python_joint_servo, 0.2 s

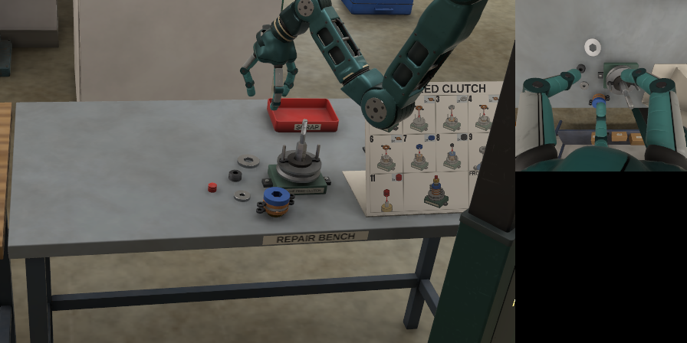R joints -2 15 115 14 -92 162, 490 39 200, 1 0 -100, -91 -42 0, 70, tips 0 -44 153, 37 21 153, -37 22 153. Torso joints 825. Base. Camera -626 1405 1087, 54 -66 -53, -73 -68 9
arm.servo_j([-0.029, 0.258, 2.015, 0.250, -1.608, 2.836])
arm.gripper.move(0.070)
arm.move_thumb(0.000, -0.044, 0.153)
arm.move_index(0.037, 0.021, 0.153)
arm.move_middle(-0.037, 0.022, 0.153)
torso.move(0.825)
base.move(0.000, 0.000, 0.000)

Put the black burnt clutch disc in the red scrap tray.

arm.servo_j([-0.008, 0.144, 2.207, 0.266, -1.698, 2.842])
arm.move_thumb(0.000, -0.043, 0.153)
arm.move_middle(-0.037, 0.021, 0.153)
